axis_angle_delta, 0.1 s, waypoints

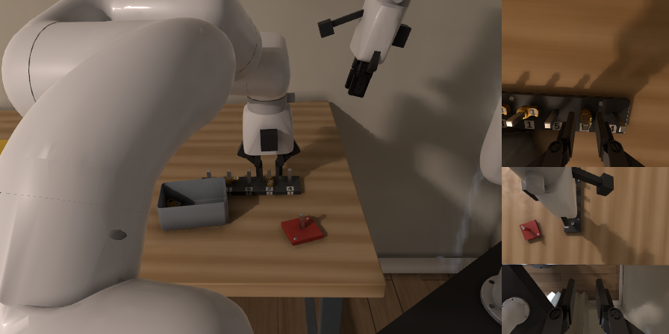R 450 -330 1019, 15 21 -97, 81 -59 0, 28. L 519 -158 847, 7 -5 -100, -54 -84 0, 28. Camera -65 244 1278, 73 -45 -51, -55 -83 -5

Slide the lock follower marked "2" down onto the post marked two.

right position: 0.0 0.0 0.0; rotation: 0.30 0.54 -0.78 0.2
left position: 0.0 0.0 4.0; rotation: 0.14 -0.37 -0.92 0.4; gripper: 4.4
